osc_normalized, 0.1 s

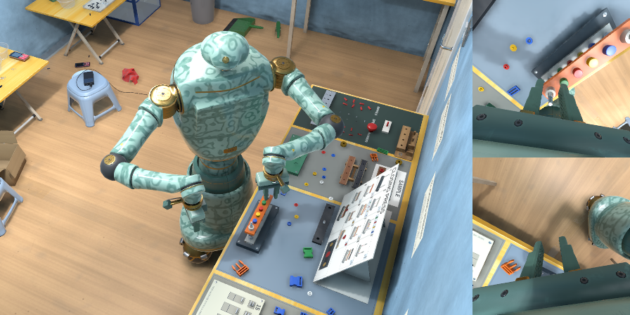R 492 -267 118, 0 0 -100, -100 -1 0, 27. L 482 31 131, 0 0 -100, -16 -99 0, 27. Base. Camera 1426 -498 1479, -63 26 -73, 38 93 1

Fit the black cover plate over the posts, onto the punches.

[0.000, 0.000, 0.000, 0.000, 0.000, 0.000, 0.51, 0.106, 0.089, -0.009, 0.000, -0.004, -0.108, 0.52, 0.000, 0.000, 0.000]
